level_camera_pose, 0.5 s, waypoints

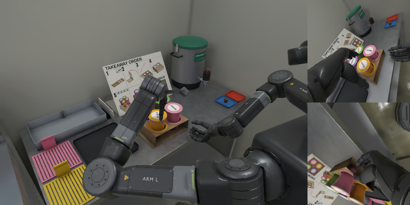R 205 675 787, -74 8 67, 13 99 3, 26, tips 15 27 124, 21 68 125, 4 67 126, -12 68 121, -27 70 109. L 39 506 710, 5 98 18, -13 18 -97, 96, tips 15 12 123, 21 -105 125, 4 -107 125, -13 -106 122, -28 -104 102. Base. Camera 748, 0 56 83, 100 0 0
R551669447426508567513599503026t500500500i500500500m500500500r500500500l500500500 L510626427505598518487518403096t500500500i500500500m500500500r500500500l500500500 B500500500

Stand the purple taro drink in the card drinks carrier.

Rt500499501 L510626427506598517487518402096t500499500i500498499m500499500
